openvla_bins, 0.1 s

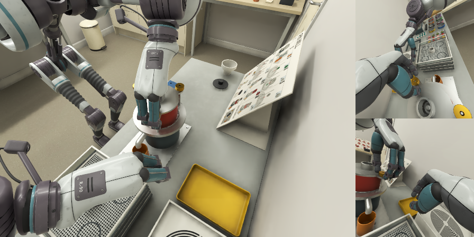R -64 123 364, 36 30 88, 89 -39 -23, 15, tips 21 40 153, 30 76 154, 6 75 154. L -60 -16 429, -1 63 78, 8 -77 63, 36, tips 21 -30 153, 33 -86 154, 9 -86 155. Base. Camera 540, 1 -63 -77

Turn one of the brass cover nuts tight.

128 128 128 128 128 128 32 128 128 128 128 128 128 128 128 128 128 128 128 128 109 104 78 128 128 128 128 128 128 128 128 128 128 128 128
